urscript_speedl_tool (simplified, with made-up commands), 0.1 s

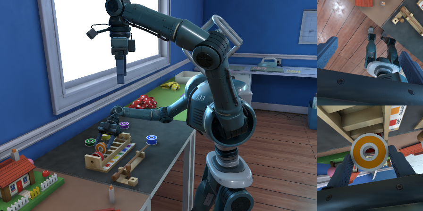R -294 604 1203, -29 64 -71, 93 0 -38, 63. L -118 163 815, 0 100 0, -7 0 100, 110. Base. Camera 694, 0 31 95, 100 1 0

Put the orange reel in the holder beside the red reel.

right: speedl(in_tool([0.038, 0.000, 0.032, 0.00, 0.00, 0.00]), a=5)
right: rq_move(122)
left: speedl(in_tool([0.000, 0.000, 0.000, 0.00, 0.00, 0.00]), a=5)
left: rq_move(0)
set_base([0.000, 0.000, 0.00])
